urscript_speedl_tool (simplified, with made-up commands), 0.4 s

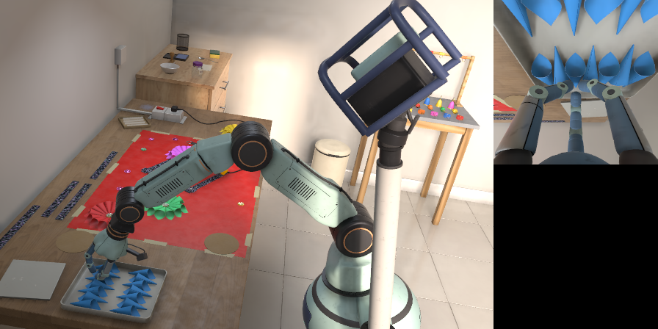R -300 931 1076, -34 94 4, -57 -17 -80, 10, tips 0 -13 147, 11 7 147, -11 7 147. Base. Camera 1722, 6 45 89, 99 -13 0

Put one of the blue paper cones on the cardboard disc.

speedl(in_tool([0.032, -0.019, -0.012, 0.00, 0.00, 0.00]), a=5)
rq_move(238)
set_thumb([0.000, 0.000, 0.000])
set_index([0.000, 0.000, 0.000])
set_middle([0.000, 0.000, 0.000])
set_base([0.000, 0.000, 0.000])
